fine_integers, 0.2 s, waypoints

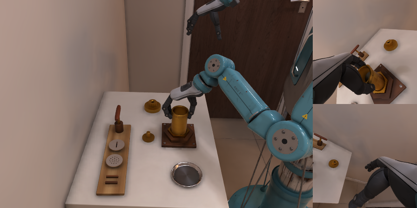R 467 -67 290, 0 0 -100, 100 0 0, 96, tips 15 -13 123, 21 106 124, 4 106 125. L 444 201 100, 0 1 -100, -94 -34 0, 46, tips 15 -16 124, 24 -77 125, 6 -78 125. Base. Camera 208 888 657, 35 -74 -58, -90 -44 1
46729,-6704,29002,-22211,-22217,-2,9600,1494,-1253,12283,2122,10561,12426,404,10631,12533,44442,20128,9982,-25630,18060,82,4633,1538,-1604,12425,2397,-7722,12504,644,-7752,12500,0,0,0

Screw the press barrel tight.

46772,-6701,28974,-22214,-22217,12,9600,1500,-1198,12309,2123,10560,12426,403,10630,12534,44437,20119,9982,-19918,24310,70,3149,1735,-4188,11815,2265,-6496,12303,634,-6432,12171,-9,18,0
